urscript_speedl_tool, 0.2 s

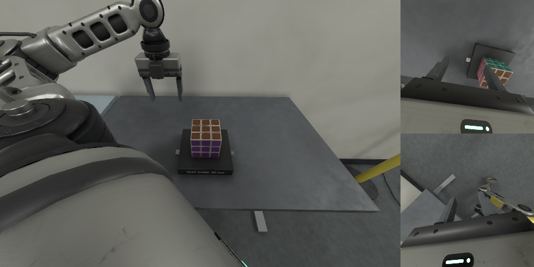R 441 234 -103, 0 100 0, -43 0 -90, 51. L -110 236 387, 0 100 0, 100 0 -2, 80. Base. Head 46 47. Camera 1246, 0 73 68, 100 0 0

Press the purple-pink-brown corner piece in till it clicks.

halt
